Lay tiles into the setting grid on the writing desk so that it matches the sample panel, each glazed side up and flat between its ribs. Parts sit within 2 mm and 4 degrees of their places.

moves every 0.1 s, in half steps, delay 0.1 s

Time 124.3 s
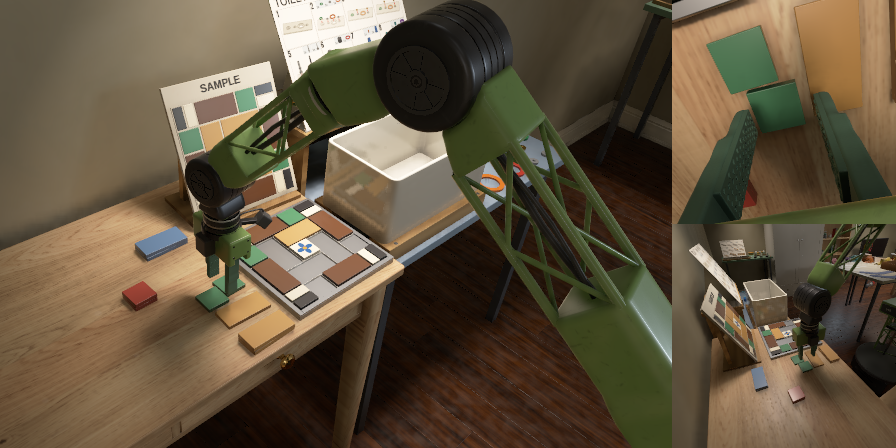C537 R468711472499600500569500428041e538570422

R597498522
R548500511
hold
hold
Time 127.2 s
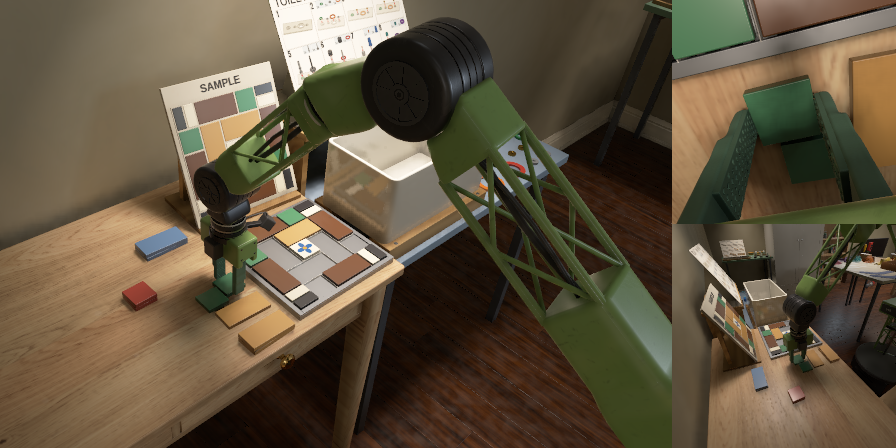C537 R467722482500600500572500431046e534580430

R500496500
R500482500
R503464501
R522454500
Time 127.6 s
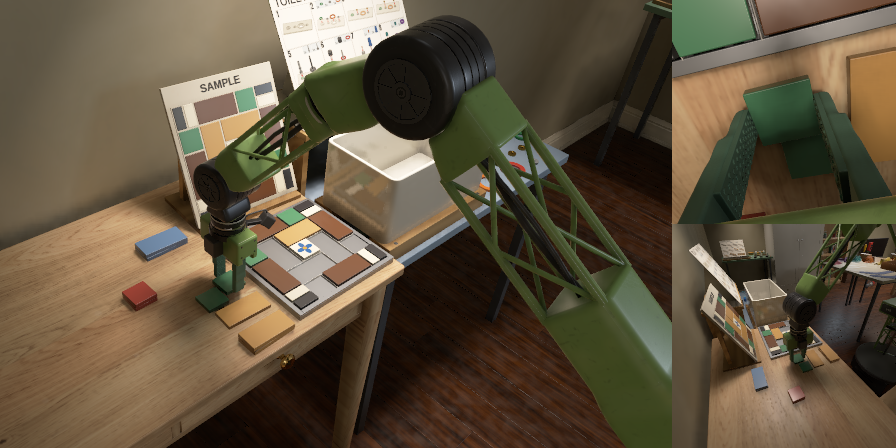C537 R467720482500600500572500431045e534579430

R546454500
R580464501498502501500
R609480501
R624492501499502498500
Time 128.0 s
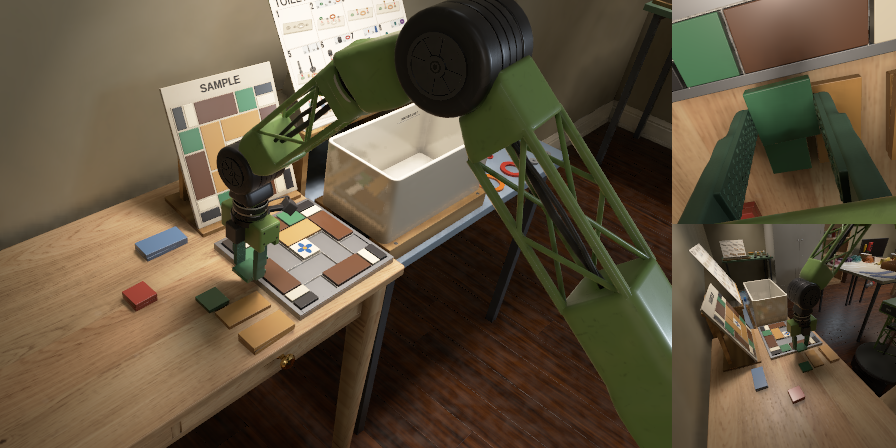C537 R480711482500600500572500430045e542570428

R621500501
R609512501499502498500
R597518500
R565520500
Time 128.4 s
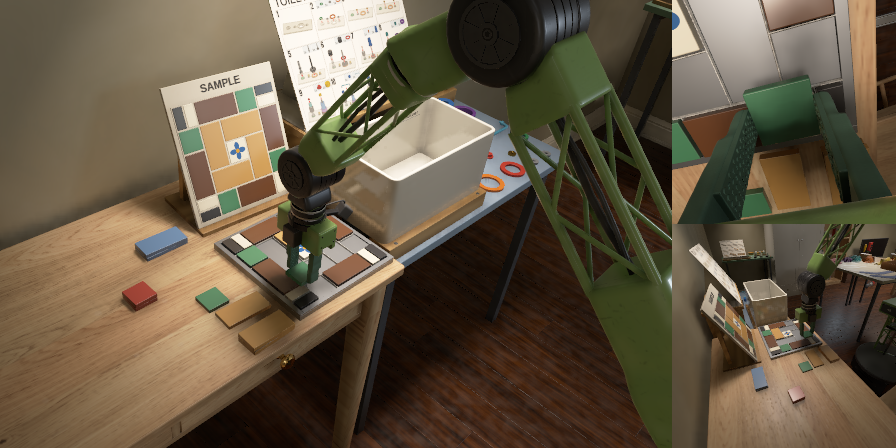C537 R505712482500600500571500430045e556561430

R536516500
hold
R503502501
R500500500
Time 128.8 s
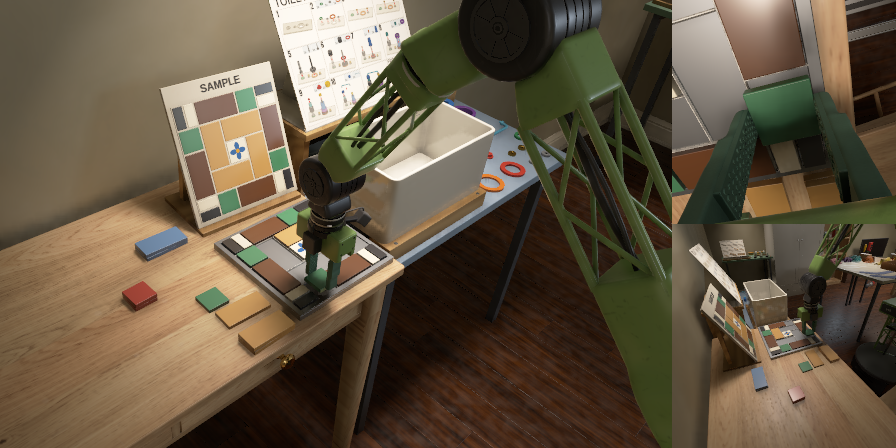C537 R512715482500600499571499430045e560560433

hold
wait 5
R500512500503502501500
R500522500
R500520500
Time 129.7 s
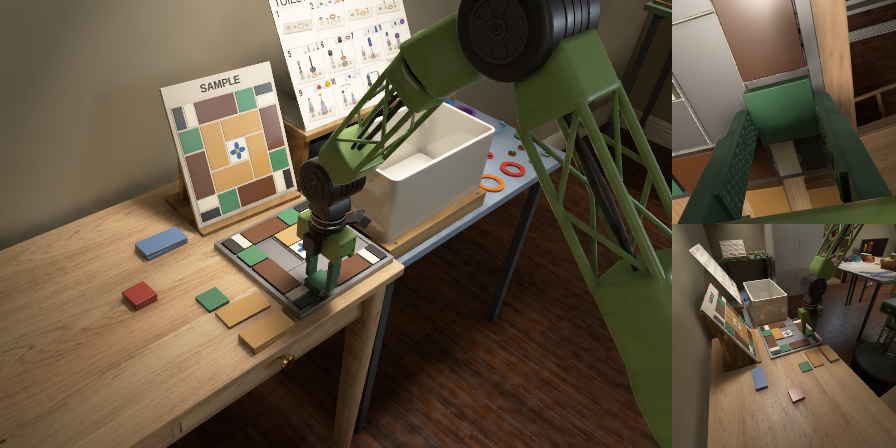C537 R512717482500600500570500429045e559560433

R500510500
R500504500
hold
hold
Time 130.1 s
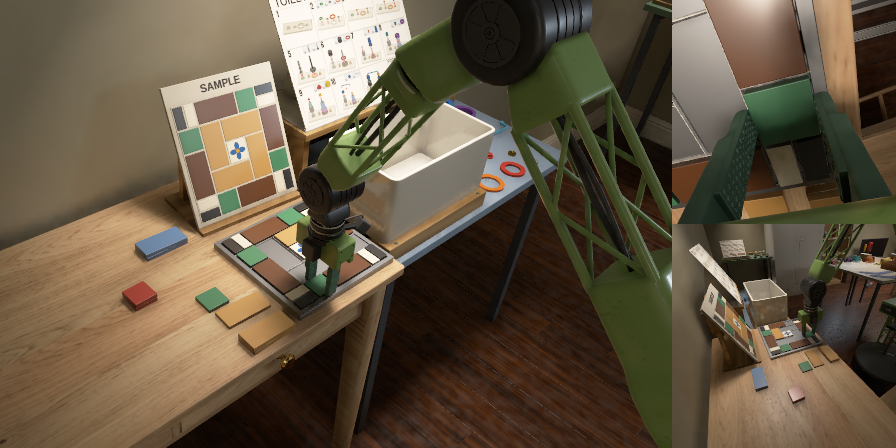C537 R512719482500600501570500429045e558562434

R500502500500500500510
R500502500500500500505
R500500500
hold
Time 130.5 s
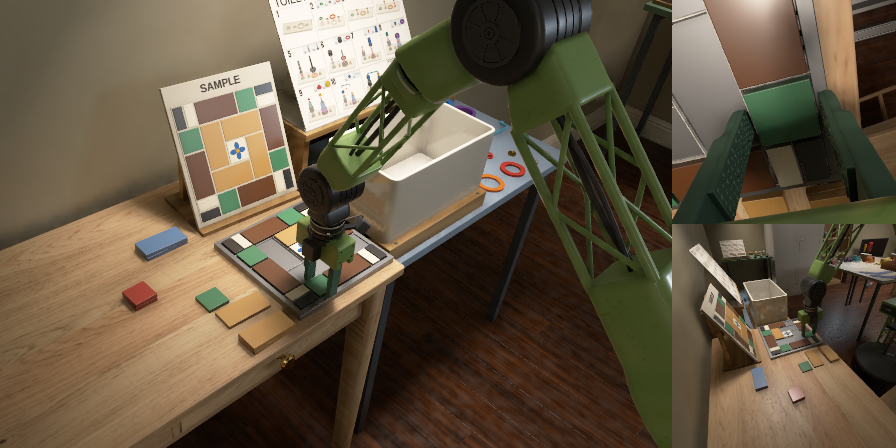C537 R512719482500600500570500429050e558562434

R500492500
R500476500
R494468492
R483472478
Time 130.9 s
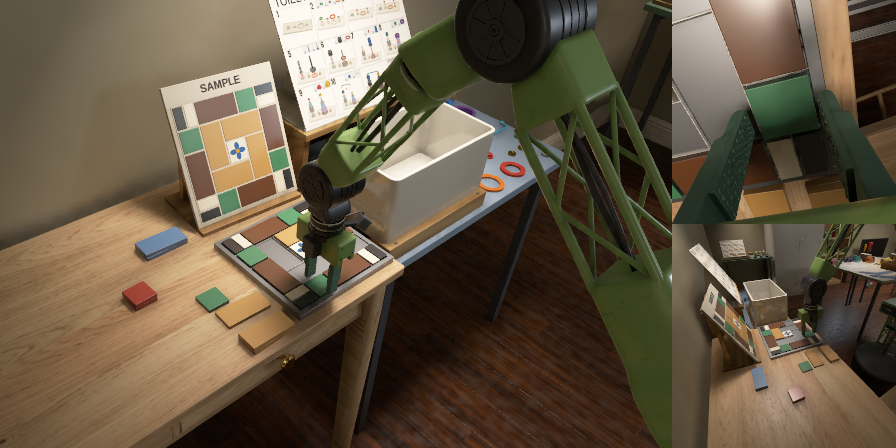C537 R512716482500600501570500429050e559560433

R465484456
R448490434
R436494420500502500500
R434498416
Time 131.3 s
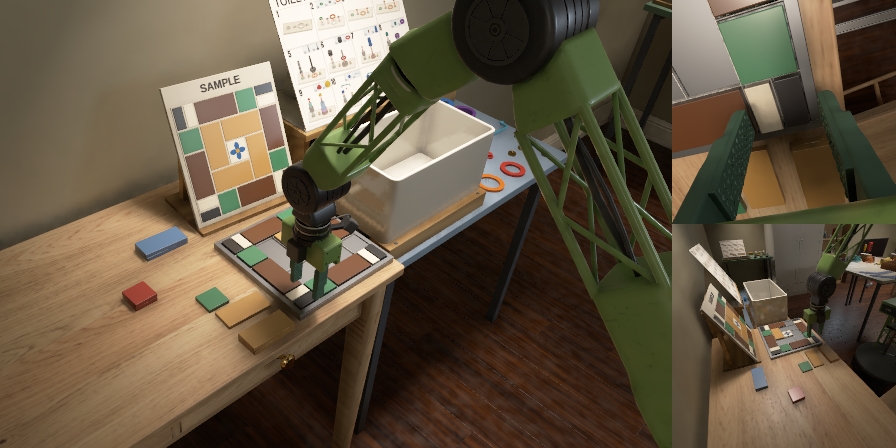C537 R503712471500600501570500429050e556557426

R439504420
R445510429498502501500
R456514445
R473514467
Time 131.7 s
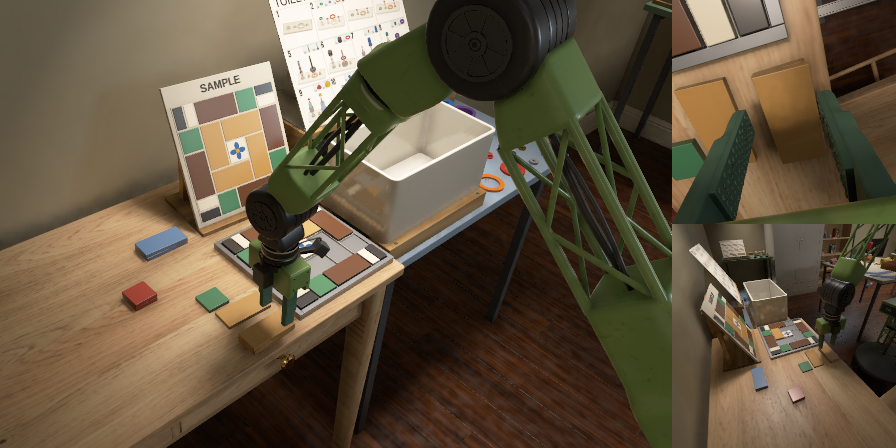C537 R491714455500600500569500428050e547558415

R489510483
hold
hold
hold
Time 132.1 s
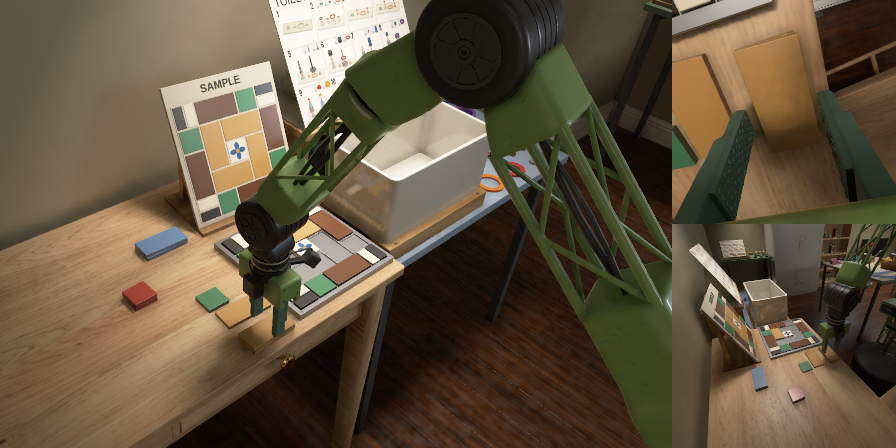C537 R488715452500600500569500428050e544559413

R500512500500500500503
R498522501500498500500
R498522501
R500514500
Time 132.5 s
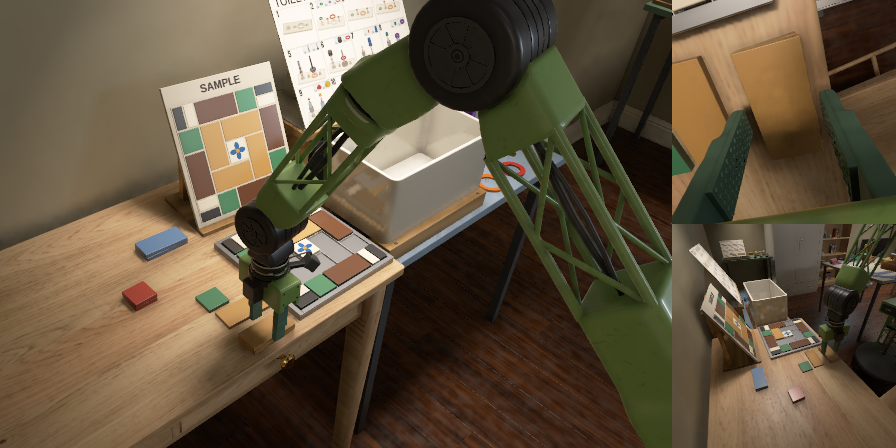C537 R488719452500600500570500428053e543560414

hold
hold
hold
R500500500499500498483
hold
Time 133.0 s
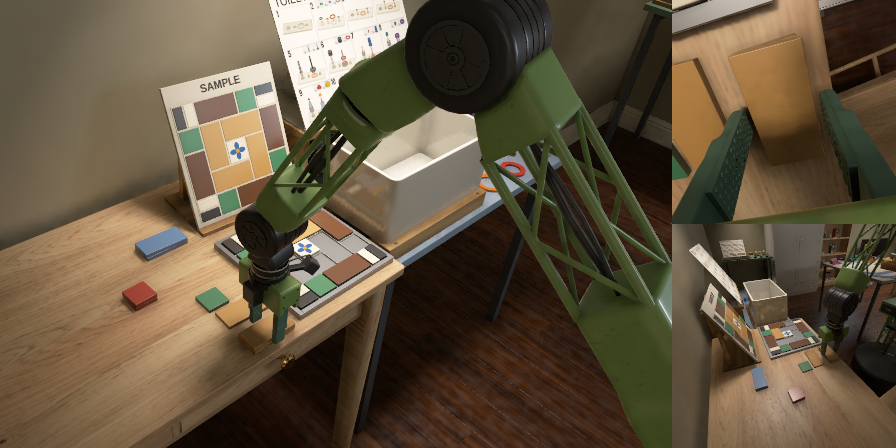C537 R488720452500600500570500428053e542561415

R500500500500500500500
hold
R500496500
R500482500
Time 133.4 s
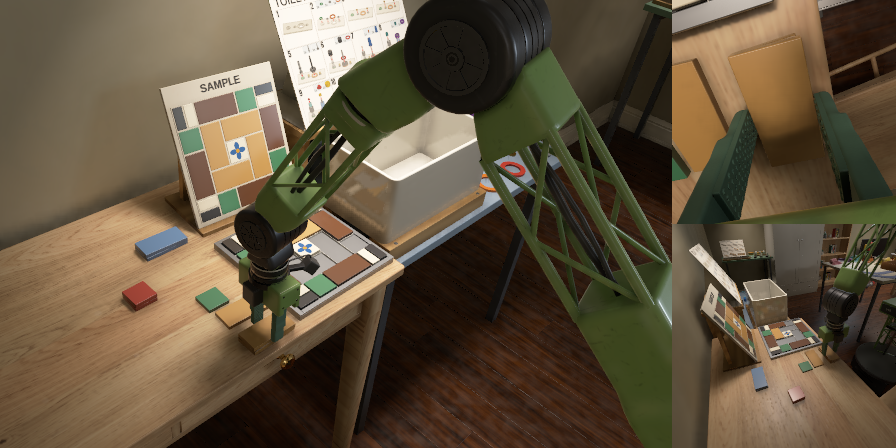C537 R488720452500600500570500428046e542561415

R501466504500498500500
R500460522500484500500
R501468540500466500500
R502480561500448500500
